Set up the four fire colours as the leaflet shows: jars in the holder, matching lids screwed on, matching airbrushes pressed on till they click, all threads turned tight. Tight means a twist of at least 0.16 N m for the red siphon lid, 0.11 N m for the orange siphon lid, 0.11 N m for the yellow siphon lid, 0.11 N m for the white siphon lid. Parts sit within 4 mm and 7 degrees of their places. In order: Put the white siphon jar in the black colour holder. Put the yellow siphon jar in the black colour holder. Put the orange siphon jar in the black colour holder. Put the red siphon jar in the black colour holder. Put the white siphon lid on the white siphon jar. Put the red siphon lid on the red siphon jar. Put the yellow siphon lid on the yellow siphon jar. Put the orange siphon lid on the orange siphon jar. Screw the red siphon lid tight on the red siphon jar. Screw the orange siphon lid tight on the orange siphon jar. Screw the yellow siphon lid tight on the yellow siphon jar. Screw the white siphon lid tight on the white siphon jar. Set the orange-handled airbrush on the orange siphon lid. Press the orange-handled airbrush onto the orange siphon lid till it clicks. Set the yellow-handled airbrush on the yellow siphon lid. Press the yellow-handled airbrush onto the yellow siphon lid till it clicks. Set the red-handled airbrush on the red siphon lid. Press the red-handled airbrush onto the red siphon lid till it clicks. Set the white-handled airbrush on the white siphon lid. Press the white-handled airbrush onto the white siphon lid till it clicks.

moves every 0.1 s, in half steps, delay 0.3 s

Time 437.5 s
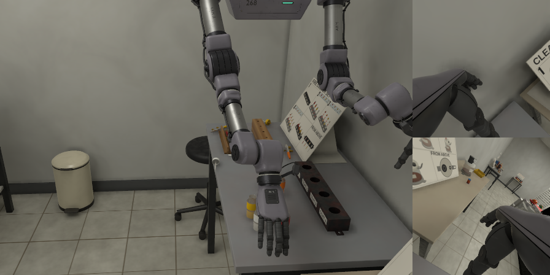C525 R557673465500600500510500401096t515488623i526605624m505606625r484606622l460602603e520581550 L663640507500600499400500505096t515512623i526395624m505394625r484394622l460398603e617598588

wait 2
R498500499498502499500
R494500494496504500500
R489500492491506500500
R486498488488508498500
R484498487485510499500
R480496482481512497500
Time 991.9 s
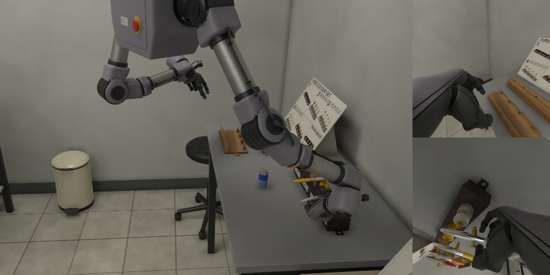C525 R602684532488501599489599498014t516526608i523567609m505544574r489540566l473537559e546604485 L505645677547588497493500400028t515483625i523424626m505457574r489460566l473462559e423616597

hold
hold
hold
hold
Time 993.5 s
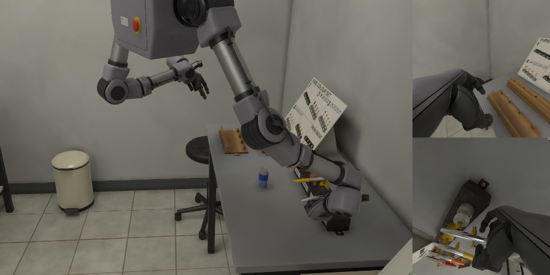C525 R602684532488501599489599498014t516526608i523567609m505544574r489540566l473537559e546604485 L505645677547588497493500400028t515483625i523424626m505457574r489460566l473462559e423616597

hold
hold
R501500498492502498500t500499500i500501500
R501500498483504498500
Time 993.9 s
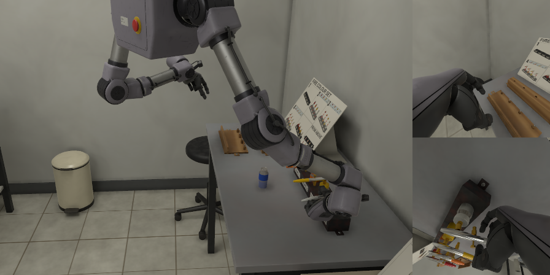C525 R602684532488501599489599498014t516526608i523567609m505544574r489540566l473537559e546604485 L505645677547588497493500400028t515483625i523424626m505457574r489460566l473462559e423616597

R498498499473506499500
R498496499467508498500
R498494499463508496500
R498494499463510496500
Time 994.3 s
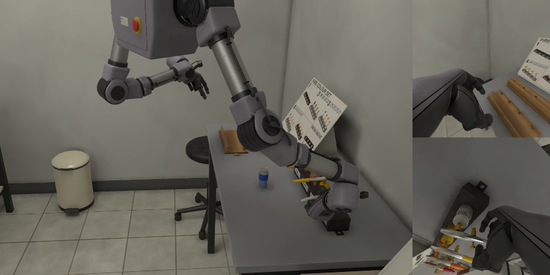C525 R602684532491512599490599487015t516525608i523567609m505544574r489540566l473537559e541603480 L505645677547588497493500400028t515483625i523424626m505457574r489460566l473462559e423616597

R500494500463510496500
R500494500463510496500
R498494499463510496500
R498494499463510496500t500498500i500502500
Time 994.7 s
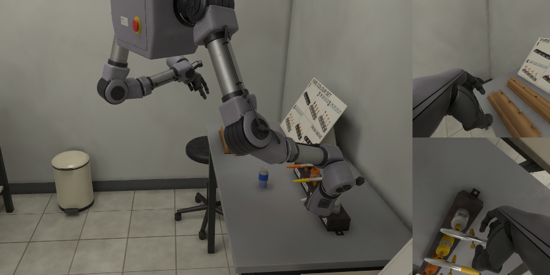C525 R602684531497539592491592461016t516525608i523568609m505544574r489540566l473537559e534604475 L505645677547588497493500400028t515483625i523424626m505457574r489460566l473462559e423616597

R498492499461510497500t500495500i501505500
R498492499461510497500t500492500i501508500
R498490499461510497500t500490503i501510503
R497490501462508498500t500490507i501509507
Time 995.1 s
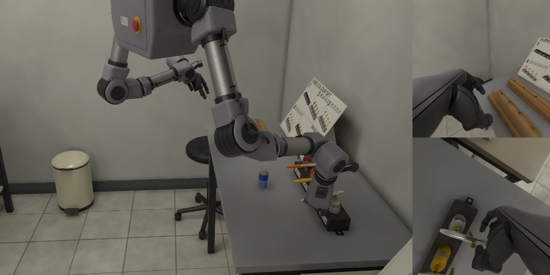C525 R602683530505562578490578439018t515523608i523570610m505544574r489540566l473537559e528608479 L505645677547588497493500400028t515483625i523424626m505457574r489460566l473462559e423616597

R498488504462508498500t500489512i501511512
R498488504461508497500t500490513i501511513
R502488505462506495500t500488509i501511509
R510488507462500495500t500490504i501509503
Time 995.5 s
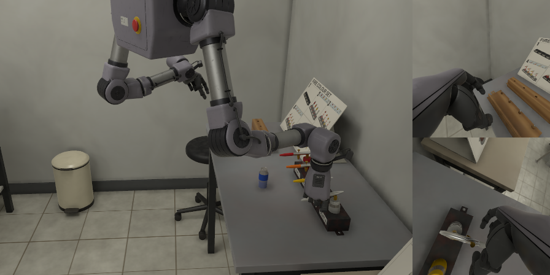C525 R602681529511581558487559420037t515511616i524583617m505544574r489540566l473537559e525613490 L505645677547588497493500400028t515483625i523424626m505457574r489460566l473462559e423616597

R520484509463492493500t500489501i501509501
R527482512464486492500t500491499i501509499
R534480514465482490500t500491498i501508498
R534480514466482491500
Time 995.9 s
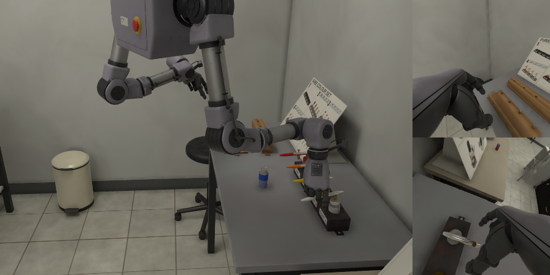C525 R604678529516593534489536407059t515497625i525597626m505544574r489540566l473537559e524618505 L505645677547588497493500400028t515483625i523424626m505457574r489460566l473462559e423616597

R534478514466482491500
R532478513469482490500
R525480509475486491500
R518486505483490493500
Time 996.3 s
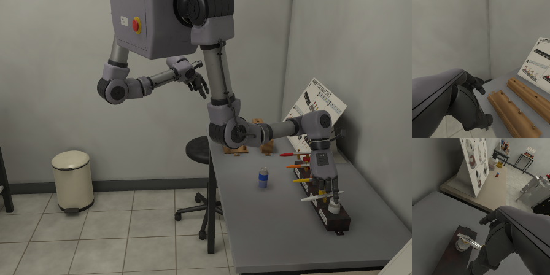C525 R611674531519597513503513401069t515488623i525601626m505544574r489540566l473537559e526619518 L505645677547588497493500400028t515483625i523424626m505457574r489460566l473462559e423616597

R508494502490496497500
R503498504
hold
hold
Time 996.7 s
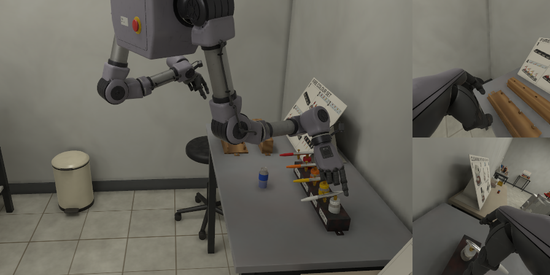C525 R615671532523597502511499401069t515488623i525601626m505544574r489540566l473537559e527618523 L505645677547588497493500400028t515483625i523424626m505457574r489460566l473462559e423616597

hold
hold
Rm500500507
Rm500507526
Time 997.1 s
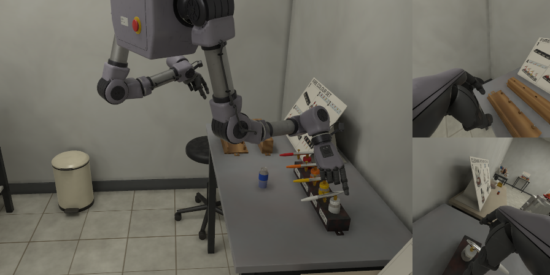C525 R615671532523597501510499401069t515488623i525601626m505544574r489540566l473537559e527618524 L505645677547588497493500400028t515483625i523424626m505457574r489460566l473462559e423616597

Rm500533545
Rm500555542
Rm500550523
Rm500533505
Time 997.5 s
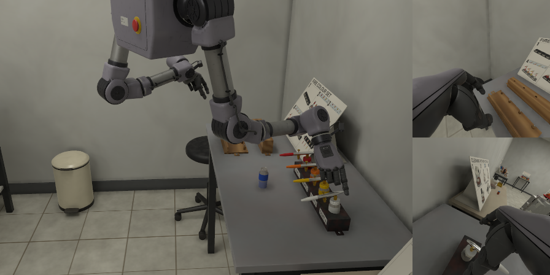C525 R615671532523597501510499401073t515488623i525601626m505551602r489540566l473537559e527618524 L505645677547588497493500400028t515483625i523424626m505457574r489460566l473462559e423616597

Rm500515500
hold
hold
Rt500508501i500500499m500495500
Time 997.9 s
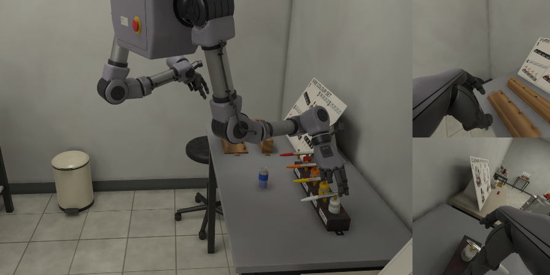C525 R615671532523597501510499401096t515488623i525601626m505604625r489540566l473537559e527618524 L505645677547588497493500400028t515483625i523424626m505457574r489460566l473462559e423616597

Rt500512501i500497499m500491500
Rt500514501i499494499m500488500
Rt500512501i499493499m500488500
Rt500511500i499493499m500489500
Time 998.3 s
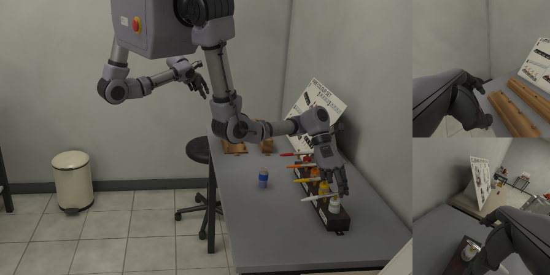C525 R615671532523597501510499401091t515495624i525599627m505602625r489540566l473537559e527618524 L505645677547588497493500400028t515483625i523424626m505457574r489460566l473462559e423616597

Rt500511500i499492500m500489500
Rt500511500i499490500m500489500
Rt500511500i499489500m500489500
Rt500510500i499489500m500489500
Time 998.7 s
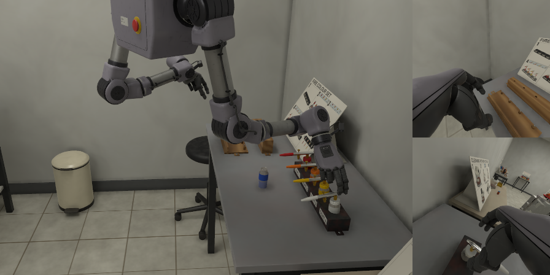C525 R615671532523597501510499401064t515509624i524589625m505587625r489540566l473537559e527618524 L505645677547588497493500400028t515483625i523424626m505457574r489460566l473462559e423616597

Rt500509500i499489500m500489500
Rt500503500i499490500m500495500
Rt500502500i500495500m500495500
Rt500499500i500499500m500499500
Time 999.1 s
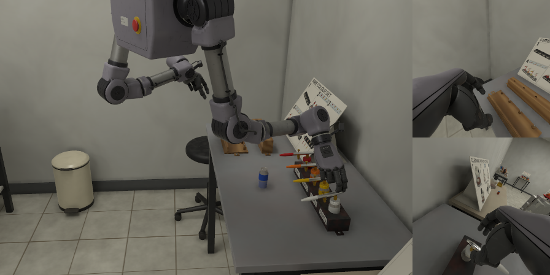C525 R615671532523597501510499401038t515521624i523575625m505573625r489540566l473537559e527618524 L505645677547588497493500400028t515483625i523424626m505457574r489460566l473462559e423616597

Rt500507499i500497499m500496499r500500499l500500499
Rt500501500i500499500m500499500r500500501l500500501
Rt500501500r500500501l500500501
R500504500t501507498i500496499m500496499r500500499l500500499
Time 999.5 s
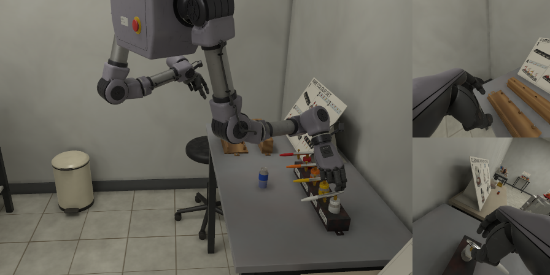C525 R615671532523597501510499401031t515523624i523570625m505569625r489540566l473537559e527618524 L505645677547588497493500400028t515483625i523424626m505457574r489460566l473462559e423616597

R500510500t500500501i500499500m500500501r500500499l500500499
R500516500t500499500m500501500
R500518500r500500501l500500501
R500518500m500501500
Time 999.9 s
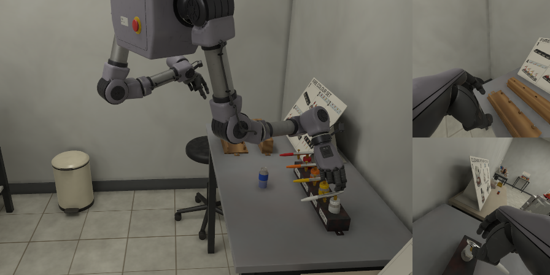C525 R615672532523597501510499401022t516529623i522567625m505566625r489540565l473537559e527618524 L505645677547588497493500400028t515483625i523424626m505457574r489460566l473462559e423616597

R500516500
R500516500
R500518500
R500514500
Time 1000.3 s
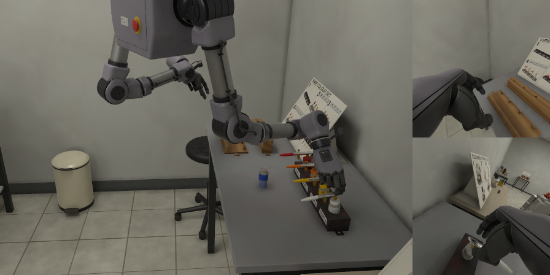C525 R616675532523597501510499401028t515525624i522568625m505569625r489540566l473537560e528618524 L505645677547588497493500400028t515483625i523424626m505457574r489460566l473462559e423616597

R500508500
hold
hold
Rt500502500i500497500m500497500
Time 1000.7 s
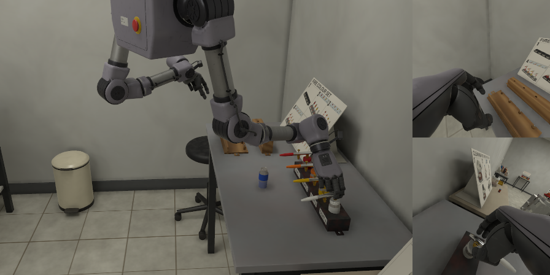C525 R615678532523597501510499401028t515525624i522568625m505569625r489540566l473537560e528618525 L505645677547588497493500400028t515483625i523424626m505457574r489460566l473462559e423616597

Rt500504500i500496500m500495500
Ri500495500m500495500
Rt500503500i500495500m500495500
Rt500503500i500495500m500495500
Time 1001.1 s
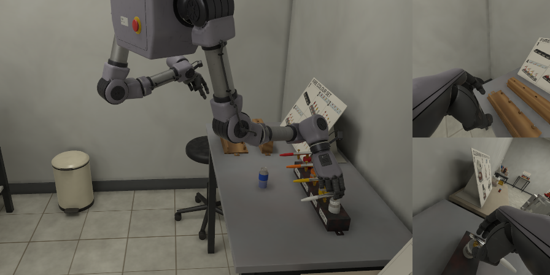C525 R615678532523597501510499401024t515527624i522566625m505566625r489540566l473537560e528618525 L505645677547588497493500400028t515483625i523424626m505457574r489460566l473462559e423616597

Rt500503500i500495500m500495500
Rt500503500i500495500m500495500
Rt500503501i500495500m500495500
Rt500503501i500500499m500494500
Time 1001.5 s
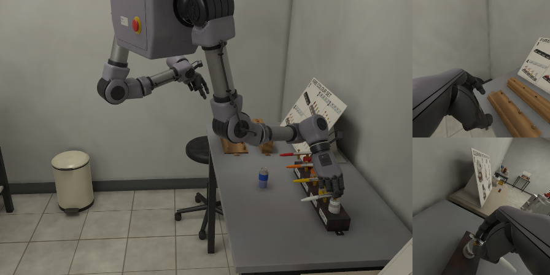C525 R615678532523597501510499401014t515531624i522560625m505560625r489540566l473537560e528618525 L505645677547588497493500400028t515483625i523424626m505457574r489460566l473462559e423616597

Rt500499500i500501500m500494500
Rt501511496i499494498m500495497r500500499l500500499
Rt502524491i499487496m500490494r500500497l500500497
Rt503535484i499482493m500487491
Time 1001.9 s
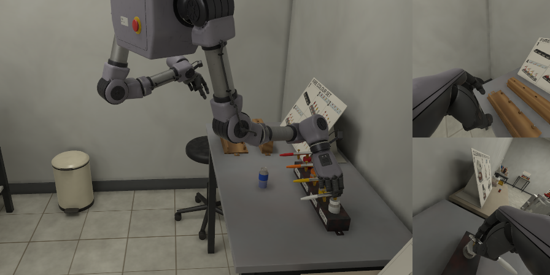C525 R616678532523597501510499401010t515532625i521558625m505555626r489540566l473537560e528618525 L505645677547588497493500400028t515483625i523424626m505457574r489460566l473462559e423616597

Rt503533485r500500497
Ri499482493m500485491r500500497l500500498
Rt504532485m500484491l500500498
Rr500500497l500500498
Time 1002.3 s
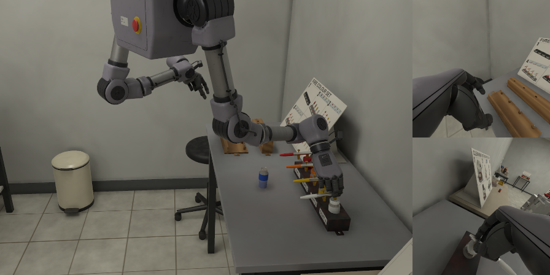C525 R616678532523597501510499401006t515535624i521556625m505555625r489540563l473537557e528618525 L505645677547588497493500400028t515483625i523424626m505457574r489460566l473462559e423616597

Ri499482492r500500497l500500498
hold
Rr500501497l500501498
hold
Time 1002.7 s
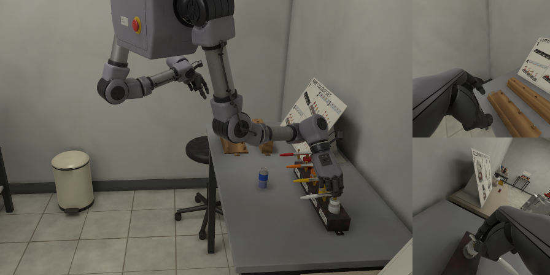C525 R616678532523597501510499401006t515535624i521556626m505555625r489540560l473537555e528618525 L505645677547588497493500400028t515483625i523424626m505457574r489460566l473462559e423616597

hold
Rt505532485r500501499l500501498
hold
hold
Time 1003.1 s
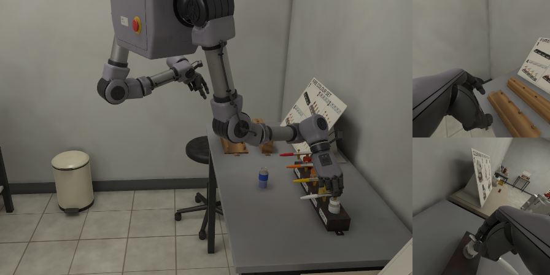C525 R616678532523597501510499401006t515535624i521556626m505555625r488541557l473538553e528618525 L505645677547588497493500400028t515483625i523424626m505457574r489460566l473462559e423616597

hold
R502500501501500507500
R504500500499498515500
R509502500498498520500
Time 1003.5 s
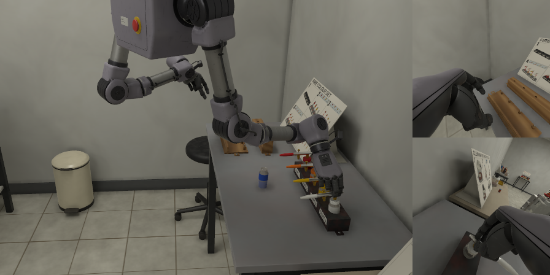C525 R616678532523597501510499401006t515535624i521556626m505555625r488542556l472539551e528618525 L505645677547588497493500400028t515483625i523424626m505457574r489460566l473462559e423616597

R511502501499498522500
R511500501499498522500
R508502502498500521500
R506504501499500515500
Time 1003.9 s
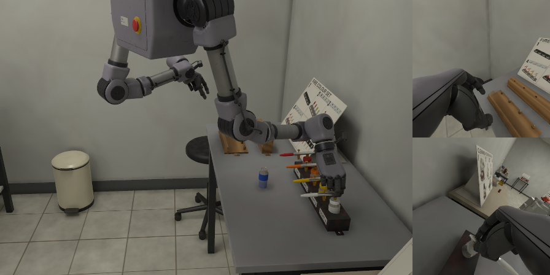C525 R617678532511599501512500401006t515535624i521556626m505555625r488542556l472539551e534617526 L505645677547588497493500400028t515483625i523424626m505457574r489460566l473462559e423616597

R504508502
R498512499
R497516501
R496518503i498481491r500501500l500501500
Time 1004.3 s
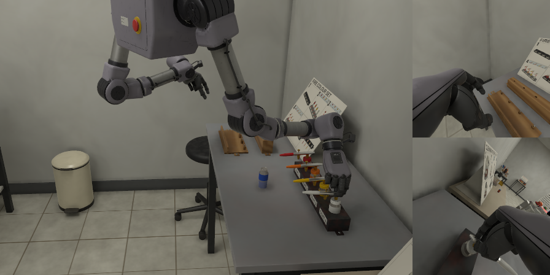C525 R618679532500600500512500401006t515535624i521556626m505555625r488542556l472539551e540614529 L505645677547588497493500400028t515483625i523424626m505457574r489460566l473462559e423616597

R495520502
hold
Rt504532485i499482492
R492508502
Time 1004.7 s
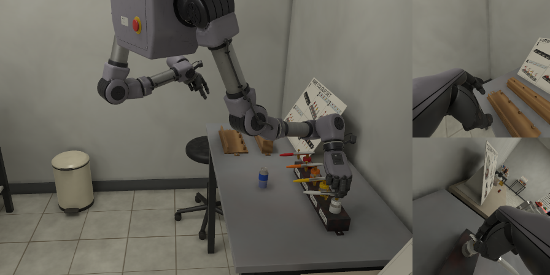C525 R619679532500600500512500401006t515535624i521556625m505555625r488543556l472540551e540614529 L505645677547588497493500400028t515483625i523424626m505457574r489460566l473462559e423616597

R490500501501500498500
R487498502501500494500
R486498501501500489500
hold
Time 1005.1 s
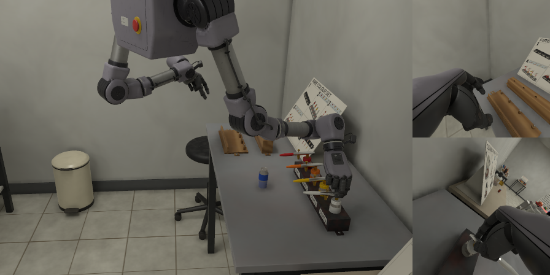C525 R618679532501600500512500401006t515535624i521556625m505555625r488543556l472540551e539615528 L505645677547588497493500400028t515483625i523424626m505457574r489460566l473462559e423616597

hold
hold
hold
hold
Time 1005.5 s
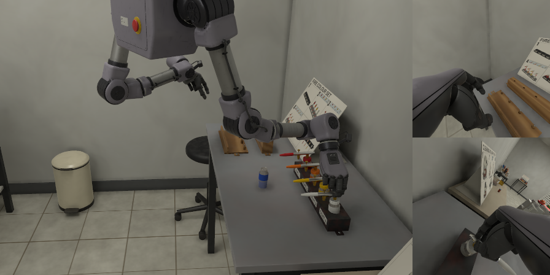C525 R616679532505600501512500401006t515535624i521556625m505555625r488543556l472540551e536616527 L505645677547588497493500400028t515483625i523424626m505457574r489460566l473462559e423616597

hold
hold
hold
hold
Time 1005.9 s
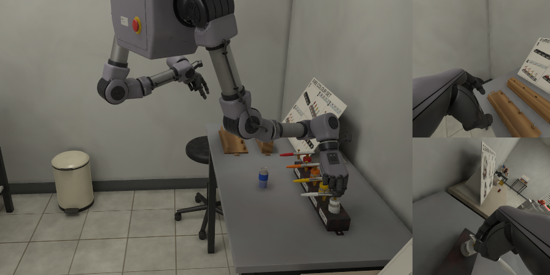C525 R616679532505600501512500401006t515535624i521556625m505555625r488543556l472540551e536616527 L505645677547588497493500400028t515483625i523424626m505457574r489460566l473462559e423616597

hold
hold
hold
hold
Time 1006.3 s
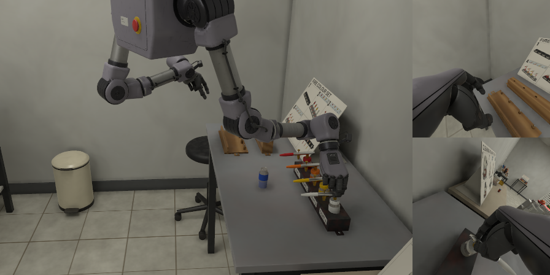C525 R616679532505600501512500401006t515535624i521556625m505555625r488543556l472540551e536616527 L505645677547588497493500400028t515483625i523424626m505457574r489460566l473462559e423616597

hold
hold
hold
hold
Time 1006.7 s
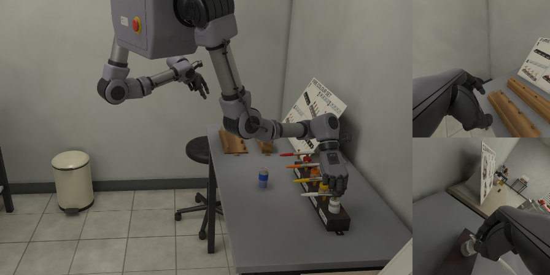C525 R616679532505600501512500401006t515535624i521556625m505555625r488543556l472540551e536616527 L505645677547588497493500400028t515483625i523424626m505457574r489460566l473462559e423616597

hold
hold
hold
hold
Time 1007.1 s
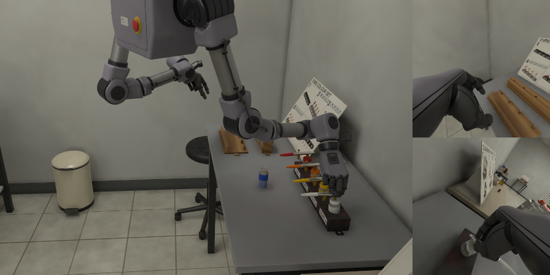C525 R616679532505600501512500401006t515535624i521556625m505555625r488543556l472540551e536616527 L505645677547588497493500400028t515483625i523424626m505457574r489460566l473462559e423616597

hold
hold
hold
hold
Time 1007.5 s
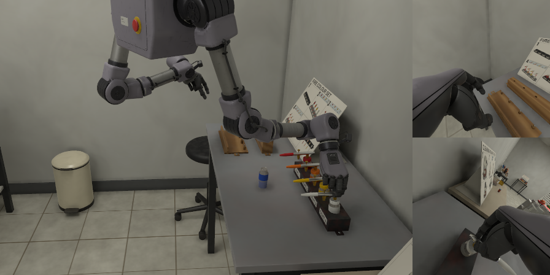C525 R616679532505600501512500401006t515535624i521556625m505555625r488543556l472540551e536616527 L505645677547588497493500400028t515483625i523424626m505457574r489460566l473462559e423616597

hold
R498500499500490500500
R500500500500480500500
R498502499500484500500
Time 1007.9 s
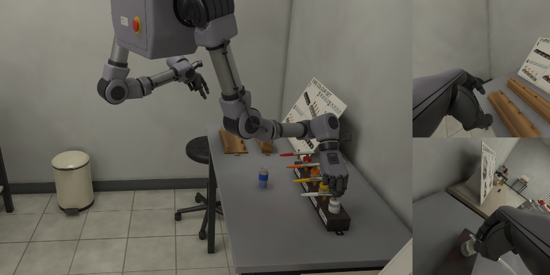C525 R616679532506600501512500401006t515535624i521556625m505555625r488543556l472540551e536616527 L505645677547588497493500400028t515483625i523424626m505457574r489460566l473462559e423616597

Rt503524490i499486494m500488493
Rt501509497i500495498m500496498
Rt499500500i500501500m500501500
Rt499499500
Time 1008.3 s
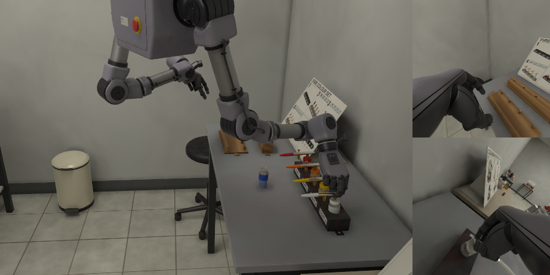C525 R617679532506600501521500402006t515535624i521556626m505554625r488543556l472540551e534617526 L505645677547588497493500400028t515483625i523424626m505457574r489460566l473462559e423616597

Rm500501500
Rt500499500i500501500
Rt500498500i500502500m500503500
R500500500t500494499i501508499m500509499r500499503l500499502
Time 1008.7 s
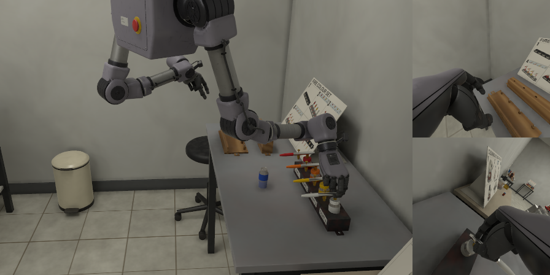C525 R616679532506600501521500402010t515532624i521558626m505556626r488543556l472540551e534617526 L505645677547588497493500400028t515483625i523424626m505457574r489460566l473462559e423616597

Rt500491500i501509500m500511500r500498506l501498505
Rt500495500i501507500m500508500r500497507l501498506
Rt500499500r500499506l500499505
Rt500501500l500500504
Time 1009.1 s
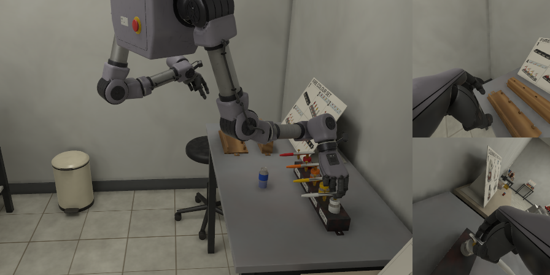C525 R616679532505600501521500402022t515527624i522565625m505564625r488542559l473539553e534617526 L505645677547588497493500400028t515483625i523424626m505457574r489460566l473462559e423616597

Rr500500502
hold
Rr500500501
Rr500500501
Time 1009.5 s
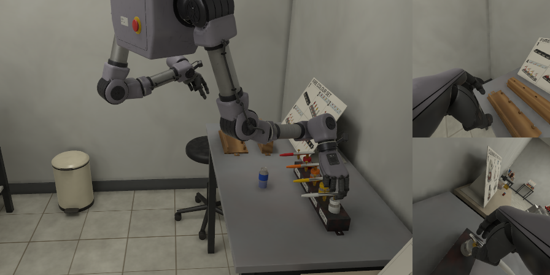C525 R616679532506600501521500402027t515526624i522568626m505568625r489540565l473538559e534617526 L505645677547588497493500400028t515483625i523424626m505457574r489460566l473462559e423616597

hold
hold
hold
hold
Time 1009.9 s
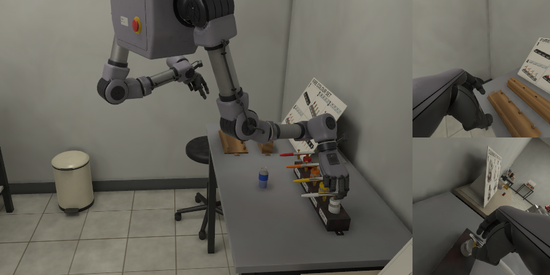C525 R616679532506600501521500402027t515526624i522568626m505568625r489540566l473538559e534617526 L505645677547588497493500400028t515483625i523424626m505457574r489460566l473462559e423616597

hold
hold
hold
hold
